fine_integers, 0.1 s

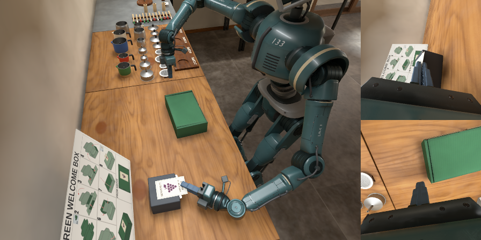R 450 -289 942, 1 13 -99, 3 99 13, 0. L 566 296 856, 67 -73 -9, -11 1 -99, 3. Base. Camera 692 709 1685, -19 -66 -73, -95 30 -2
44986,-28859,94218,467,31290,2020,0,56593,29552,85582,-8099,18685,-17669,292,0,0,0

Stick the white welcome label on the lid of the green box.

44984,-28856,94217,470,31291,2019,101,56587,29553,85516,-8106,18706,-17668,0,0,-2,4
